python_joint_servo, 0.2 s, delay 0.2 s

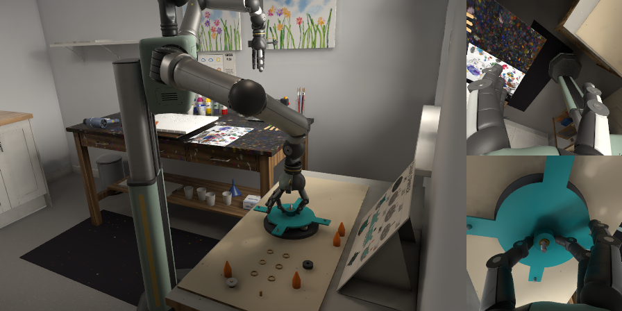R joints 76 49 -109 96 -64 -11 -29, 464 -302 874, -4 1 -100, -97 25 5, 33, tips 0 -26 145, 23 78 145, 0 25 146, -23 88 141. L joints -8 134 17 114 -74 42 -140, 425 387 1311, 0 0 -100, 0 -100 0, 126, tips 0 76 145, 23 -74 147, 0 -74 147, -23 -74 147. Torso joints 878. Base. Camera 267 -1434 1491, 0 94 -33, 100 -2 -5
right.servo_j([1.324, 0.854, -1.894, 1.680, -1.109, -0.185, -0.512])
right.gripper.move(0.033)
right.move_thumb(0.000, -0.026, 0.145)
right.move_index(0.023, 0.078, 0.145)
right.move_middle(0.000, 0.025, 0.146)
right.move_ring(-0.023, 0.088, 0.141)
left.servo_j([-0.137, 2.338, 0.301, 1.988, -1.288, 0.729, -2.440])
left.gripper.move(0.126)
left.move_thumb(0.000, 0.076, 0.145)
left.move_index(0.023, -0.074, 0.147)
left.move_middle(0.000, -0.074, 0.147)
left.move_ring(-0.023, -0.074, 0.147)
torso.move(0.878)
base.move(0.000, 0.000, 0.000)

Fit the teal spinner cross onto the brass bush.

right.servo_j([1.356, 0.874, -1.879, 1.722, -1.150, -0.175, -0.489])
right.gripper.move(0.047)
right.move_thumb(0.000, -0.033, 0.145)
right.move_index(0.023, 0.095, 0.135)
right.move_middle(0.000, 0.032, 0.146)
right.move_ring(-0.023, 0.097, 0.134)
